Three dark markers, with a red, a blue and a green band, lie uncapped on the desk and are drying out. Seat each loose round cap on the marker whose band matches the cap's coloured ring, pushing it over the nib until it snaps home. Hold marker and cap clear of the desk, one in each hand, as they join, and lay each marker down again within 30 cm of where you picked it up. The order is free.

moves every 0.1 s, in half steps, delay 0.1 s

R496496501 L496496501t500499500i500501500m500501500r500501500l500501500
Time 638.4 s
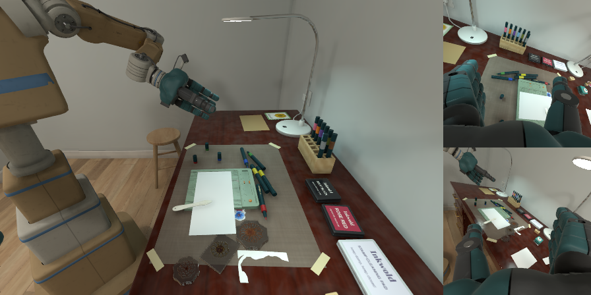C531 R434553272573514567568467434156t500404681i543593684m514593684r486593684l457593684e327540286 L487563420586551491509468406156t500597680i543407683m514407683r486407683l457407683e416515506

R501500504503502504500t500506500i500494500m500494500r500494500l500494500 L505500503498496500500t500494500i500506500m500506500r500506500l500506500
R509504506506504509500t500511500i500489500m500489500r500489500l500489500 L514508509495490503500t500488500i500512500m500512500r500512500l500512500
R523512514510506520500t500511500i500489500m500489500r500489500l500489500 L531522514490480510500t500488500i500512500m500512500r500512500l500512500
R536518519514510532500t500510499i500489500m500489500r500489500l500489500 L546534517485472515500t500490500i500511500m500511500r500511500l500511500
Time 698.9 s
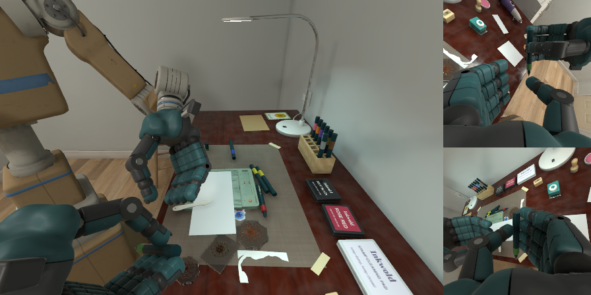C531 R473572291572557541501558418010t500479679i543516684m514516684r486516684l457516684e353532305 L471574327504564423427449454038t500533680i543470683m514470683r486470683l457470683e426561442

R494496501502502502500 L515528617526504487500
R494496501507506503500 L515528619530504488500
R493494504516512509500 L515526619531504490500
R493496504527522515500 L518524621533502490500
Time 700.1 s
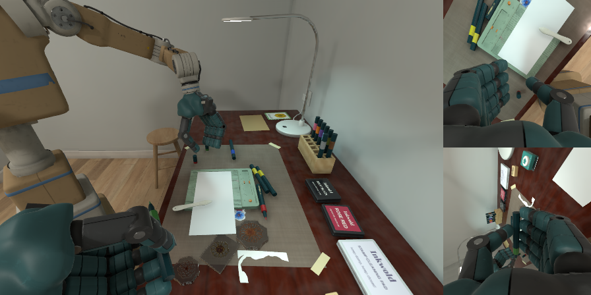C531 R473572291572556541440580494010t500479679i543516684m514516684r486516684l457516684e352532305 L482592410516597482420502440038t500533680i543470683m514470683r486470683l457470683e430519494

R495494503546536526500 L500530616527488505500
R495496503537530521500 L495532611524488506500
R494494501527522515500 L490528596518490507500
R494494501516512507500 L490522575513490506500
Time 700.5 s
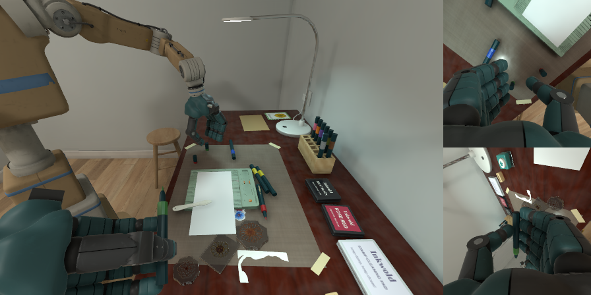C531 R473572291572557541431565531010t500479679i543516684m514516684r486516684l457516684e352532305 L483599432513599500425510435038t500533680i543470683m514470683r486470683l457470683e428513498

R494496501507506503500t500520492i500490496m500490496r500490496l500490496 L491514549509492502500
L493506526506496501500
L496498511
hold
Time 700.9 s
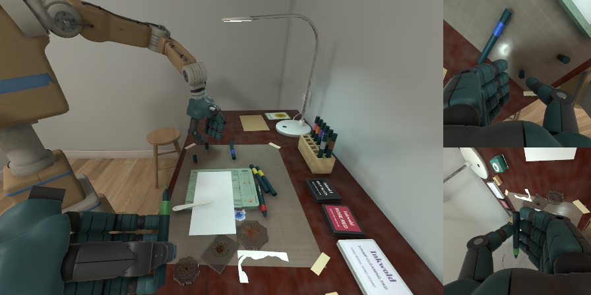C531 R473572291572556540431559541010t500479680i543515683m514515683r486515683l457515683e352533305 L481604444510599507428512432038t500533680i543470683m514470683r486470683l457470683e426510501

hold
hold
L496502499
L495510497500500502500t500494499i500502500m500502500r500502500l500502500
